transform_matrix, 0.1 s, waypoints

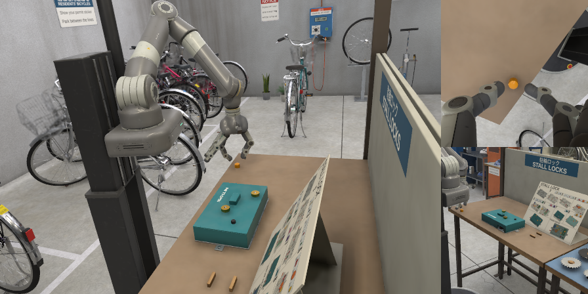R 351 193 63, 0 -1 -100, -96 -26 1, 34, tips 0 -30 176, 30 125 157, 0 28 178, -30 118 162. Base. Camera 490 -1008 599, -15 91 -38, 99 12 -10
matrix: 0.264 -0.964 -0.004 0.351 -0.964 -0.264 -0.007 0.193 0.006 0.006 -1.000 0.063; gripper: 0.034; thumb: 0.000 -0.030 0.176; index: 0.030 0.125 0.157; middle: 0.000 0.028 0.178; ring: -0.030 0.118 0.162
base: 0.000 0.000 0.000

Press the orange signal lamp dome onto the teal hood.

matrix: 0.285 -0.959 -0.003 0.348 -0.959 -0.285 0.000 0.205 -0.001 0.003 -1.000 0.052; ring: -0.030 0.125 0.157
